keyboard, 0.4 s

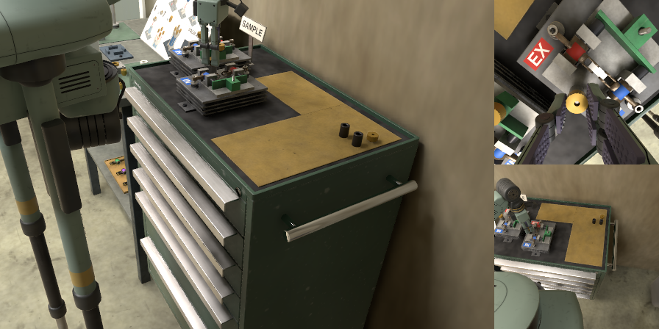R -65 444 1142, 0 100 0, -28 0 -96, 23. Base. Camera 545, 3 56 83, 100 -5 0

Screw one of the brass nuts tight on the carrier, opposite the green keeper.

> a1 r1 e48 x8
